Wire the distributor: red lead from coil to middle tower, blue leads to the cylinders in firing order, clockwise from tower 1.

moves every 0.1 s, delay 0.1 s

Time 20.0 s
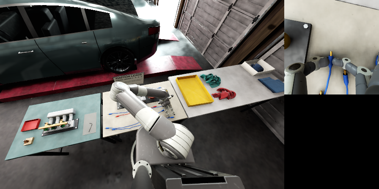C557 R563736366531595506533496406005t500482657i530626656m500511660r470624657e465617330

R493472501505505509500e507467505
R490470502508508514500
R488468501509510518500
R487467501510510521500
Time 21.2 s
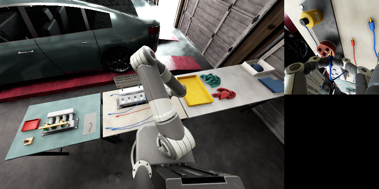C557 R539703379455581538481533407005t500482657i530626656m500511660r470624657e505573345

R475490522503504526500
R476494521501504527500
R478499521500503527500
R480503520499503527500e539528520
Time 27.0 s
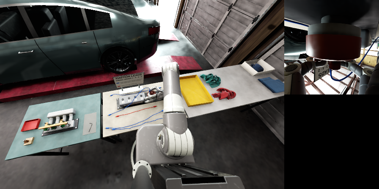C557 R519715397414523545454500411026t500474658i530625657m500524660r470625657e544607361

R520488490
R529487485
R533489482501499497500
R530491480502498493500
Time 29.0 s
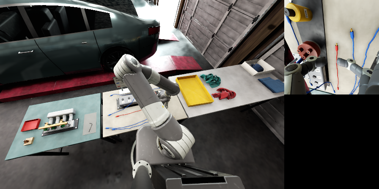C557 R540710364486598513519516403026t500474658i530625657m500524660r470625657e476580331

R486514497492488481500
R487516497492488482500
R490521497494490486500
R493525498496492491500
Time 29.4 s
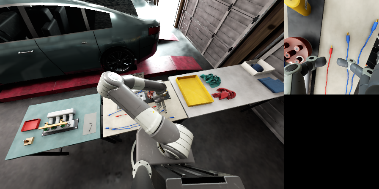C557 R535717362510599502538498407026t500474658i530625657m500524660r470625657e460592318

R496525499497496495500
R499520500499499498500
R500512500
R500503500
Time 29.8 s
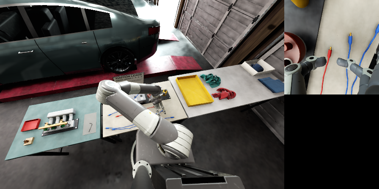C557 R534726362515599500541494409026t500474658i530625657m500524660r470625657e457600317

hold
hold
R500507501501501497500e492514492
R500515501503502493500
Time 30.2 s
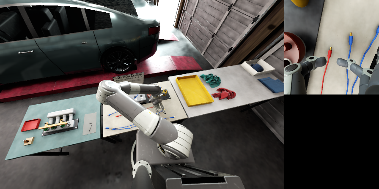C557 R534727362516599500540494409026t500474658i530625657m500524660r470625657e455602316

R499520500504502490500
R500521500505503490500
R500519501504502493500
R499516502502501496500
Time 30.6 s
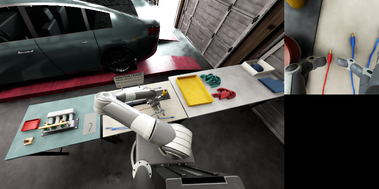C557 R534735362529596506536495407026t500475658i530625657m500524660r470625657e449615308

R500514503
R500510502499501499500
R500508502
R500506502t500499501
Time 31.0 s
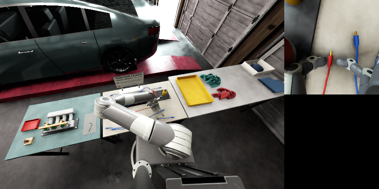C557 R535739362531595507536495407025t500475657i530625657m500524660r470625656e448620306

R500504502
Rr500499501
R500504502t500498502r500498501
Rt500497502
Rt500502501m500496500
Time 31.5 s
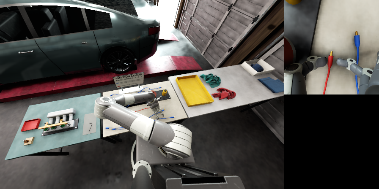C557 R535739362531595508536496407024t500476657i530625657m500524660r470626656e448620306

Rt500503501r500499501
Rt500503501m500495500
Rt500502501m500495500
Rt500502501
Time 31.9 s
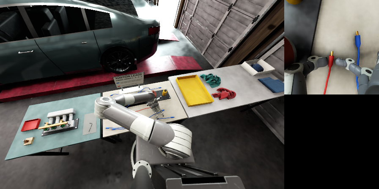C557 R534739363531595508536496407017t500479657i530625657m500519660r470625656e448620306

Rm500495500
Rt500502501m500496500
Rt500502501m500496500
Rt500498501m500500501
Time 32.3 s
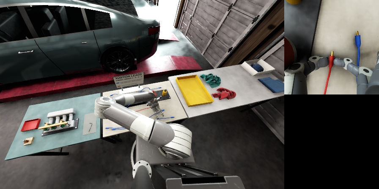C557 R534739363531595507536495407010t500481656i530625657m500515660r470625656e449620306

Rt500503499i500496503m500492496r500496503
Rt500508496i500493506m500484490r500493506
Rt500512494i500493506m500478486r500493506
Ri500492506m500480487r500492506
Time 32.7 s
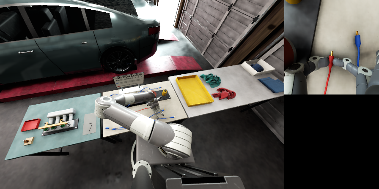C557 R534740363531595507536495407007t500482656i530620660m500512659r470624658e449620307

Rt500513494i500492506m500478487
Ri500492506r500492506
Ri500492505
Ri500492505m500478486r500492506
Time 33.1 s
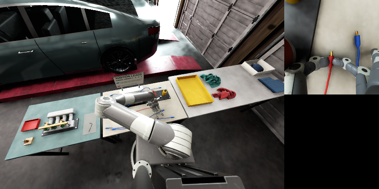C557 R534739363531595506536494407006t500483656i530611667m500512659r470621659e449620307

Ri500509494r500506495
Ri500513490r500508492
Ri500513490r500508492
Rr500505496
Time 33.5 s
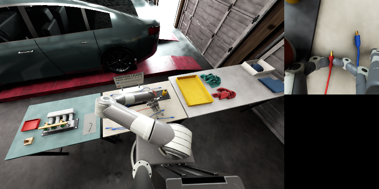C557 R534739363531595506536494407006t500483656i530618663m500512659r470626655e449620307

Ri500505496r500503498
Rr500500501
Rr500499500
hold
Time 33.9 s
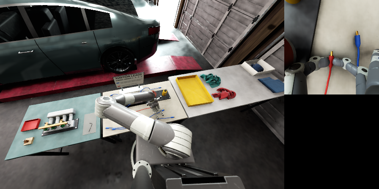C557 R534740363531595506536494407006t500483656i530621661m500512659r470628654e449620307

hold
hold
R500498500
R501492500
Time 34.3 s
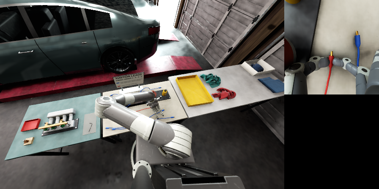C557 R534739363531595506536494407006t500483656i530622659m500512659r470626655e449619307

R507485499501502500500
R514481498502506501500
R528482496504511502500e508493515
R540485495506515503500e514498525
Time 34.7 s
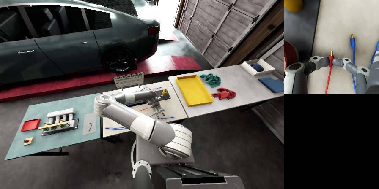C557 R539733362530595506530497405006t500483656i530622659m500512660r470626655e451615310

R549486494508518505500e521498536
R554487493510519506500
R554488493510518507500
R549489493510517508500
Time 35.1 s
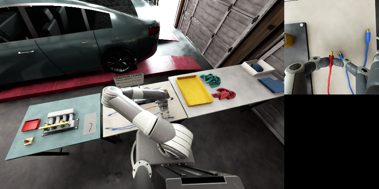C557 R560728359525596511502511401006t500483656i530622659m500512660r470626655e462615328

R544490494509514509500
R541491495508511509500e549497542
R538492495508510509500
R535492495508509509500
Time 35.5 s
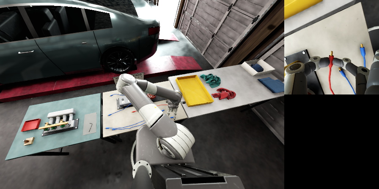C557 R579723357515597520480522405006t500483656i530622659m500512660r470626655e483612346

R533492496508507510500
R532493497507506510500
R529492498507505511500
R525491501508505512500
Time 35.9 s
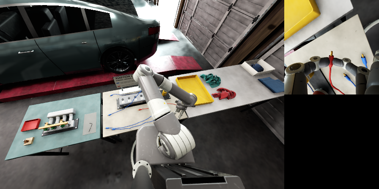C557 R593720356503595530466529411006t500483656i530622659m500512660r470626655e511605358

R520489506508505514500
R513487513509505516500e556481504
R498483524511505518500
R482481535511504520500
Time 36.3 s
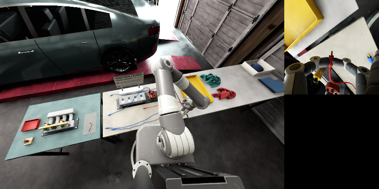C557 R600715360486589543452532418006t500483656i530622659m500512660r470626655e535597360

R472479541511503521500
R468479543511502521500
R468481541510502522500e518488495
R468483539510501522500e518495497
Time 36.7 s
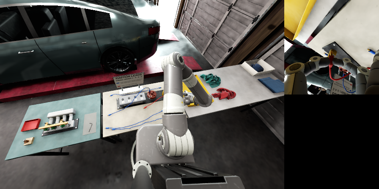C557 R588705378463573558439528426006t500483656i530622659m500512660r470625655e543588357

R467487536510500523500
R466490532509500523500
R467493528508500523500
R468495526507499522500
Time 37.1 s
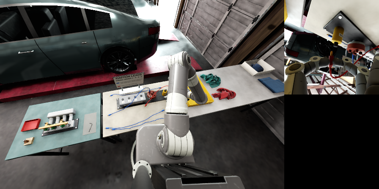C557 R573699393443548566431515430006t500483656i530622659m500512660r470625655e552589356

R474496522505499519500
R480497516503499514500
R488499508502499508500
hold
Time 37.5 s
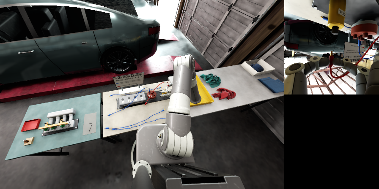C557 R563696402433529568429502430006t500483656i530622659m500512660r470625655e558593357

hold
R499500500
hold
hold
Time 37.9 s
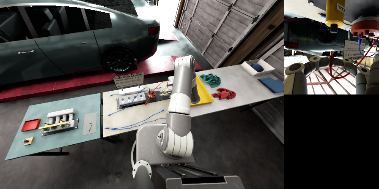C557 R562697402432527568429502429006t500483656i530622659m500512660r470625655e558593357

R499500500
hold
R499500500
hold
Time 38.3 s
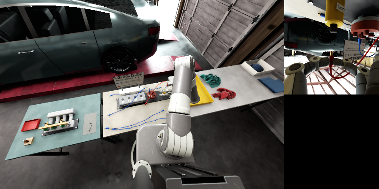C557 R562697402432528568429502429006t500483656i530622659m500512660r470625655e558593357

hold
R500507499
R500515499502500501500
R500520499503500502500
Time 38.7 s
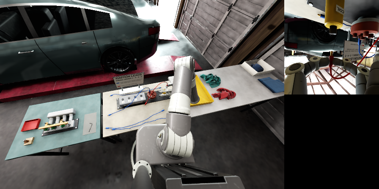C557 R562700402432526569429503429006t500483656i530622659m500512660r470625655e560596357

R501522499502500501500
R501519499502500501500
R500515499
R500510499
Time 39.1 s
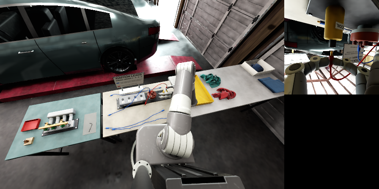C557 R562708402431523569430503429006t500483656i530622659m500512660r470625655e564604357

R500506500e497508502
R500505500
R500503500
hold
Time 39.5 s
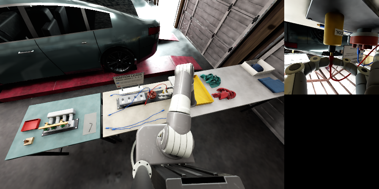C557 R562710402432523569429503429006t500483656i530622659m500512660r470625655e564607358

hold
hold
R499504500
R499506500
R499508499
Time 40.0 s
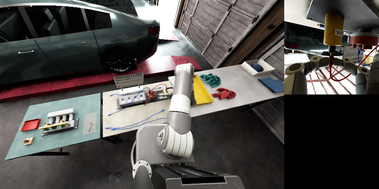C557 R562710402432523569429504429006t500483656i530622659m500512660r470625655e564607358

R499508499
R499510500
R498512500
R499511499
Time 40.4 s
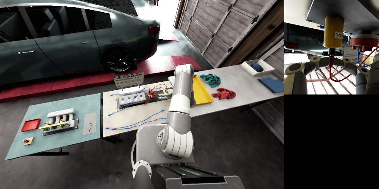C557 R562712403432523570429504429006t500483656i530622659m500512660r470625655e564609359

R500508498
R501508498
R501508497
hold
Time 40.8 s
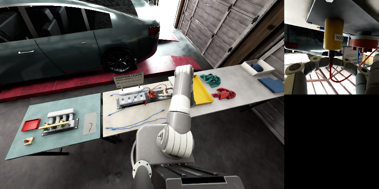C557 R562713403432523570429504429006t500483656i530622659m500512660r470625655e564609359

hold
R500508498
R499508499
hold
hold
R500509498
R500510498
hold
hold
R499509499
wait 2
R499506499
R500502500
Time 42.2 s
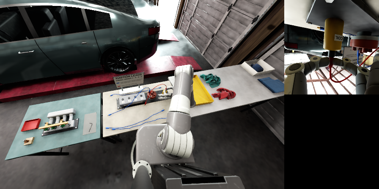C557 R562713403432523570429504430006t500483656i530622659m500512660r470625655e564609359

R500501500
R500500500
R500499500
hold
hold
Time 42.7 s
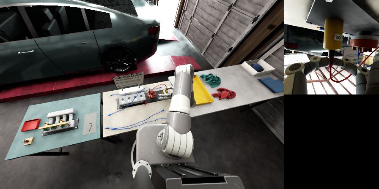C557 R562712402432523569429503429006t500483656i530622659m500512660r470625655e564609358

R500500500t500506497i500502498m500488494r500501500
R500501500t500500499i500501500m500499500r500501500
Rt500498500m500501500r500499501
Rt500497500m500503500r500499501
Rt500496500i500501499m500504500
Rt500491502i500502498m500510500r500499500
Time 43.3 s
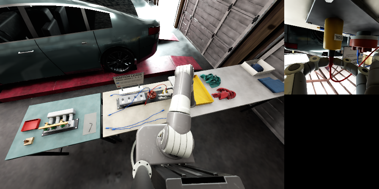C557 R562713402432523569429503429010t500481656i530621661m500514660r470626655e564609358

Rt500493501i500503497m500510500r500499501
Rt500496501i500504496m500507500r500499501
Ri500505496m500502500
Rr500499501
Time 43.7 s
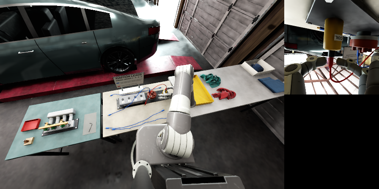C557 R562713402432523569429503429026t500474657i530620661m500524660r470626656e564609358

R503495497
R508490492
R514485486
R518482480
